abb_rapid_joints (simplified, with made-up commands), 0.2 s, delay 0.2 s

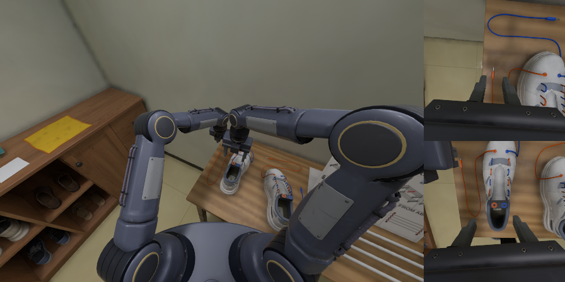R joints -33 25 -13 103 -15 61 50, 417 -101 1018, 0 0 -100, -36 -93 0, 70. L joints -20 62 11 66 -34 54 17, 592 -55 913, 18 -9 -98, -46 -89 0, 30. Torso joints 527. Base. Head 0 49. Camera 52 -1 1538, 66 0 -75, 0 -100 0
T_ROB_R: MoveAbsJ [-33.5,24.6,-13.4,103.2,-15.1,61.2,50.1], v10, fine, tool0;
T_ROB_R: g_MoveTo 70.0;
T_ROB_L: MoveAbsJ [-20.5,62.1,10.9,65.9,-34.4,54.3,16.9], v10, fine, tool0;
T_ROB_L: g_MoveTo 29.8;
Set_torso [526.8];
Set_base [0.0,0.0,0.0];
Set_head [0.0,48.7];

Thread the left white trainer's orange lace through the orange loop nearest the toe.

T_ROB_R: MoveAbsJ [-31.2,25.9,-14.8,104.9,-15.1,57.1,50.6], v80, fine, tool0;
T_ROB_L: MoveAbsJ [-18.5,67.7,10.1,67.3,-37.7,46.9,19.1], v150, fine, tool0;
Set_base [0.0,-0.1,0.0];
